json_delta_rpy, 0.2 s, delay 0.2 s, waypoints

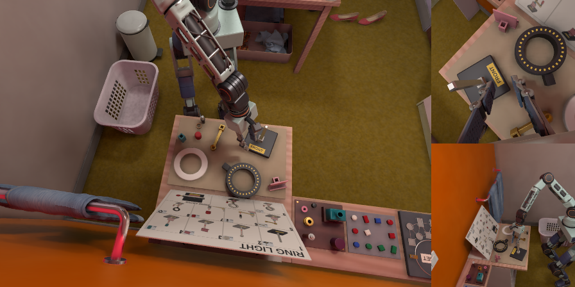R 563 74 876, 26 22 -94, 63 -78 0, 39. Base. Camera 831 -93 1648, -35 5 -94, 20 98 -2

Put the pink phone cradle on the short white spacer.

{"arm": {"position": {"x": 40.6, "y": 7.1, "z": 8.0}, "rotation": {"roll": -0.4, "pitch": -0.2, "yaw": -9.5}}, "base": {"forward": -0.2, "left": 0.0, "turn_left": 0.0}}
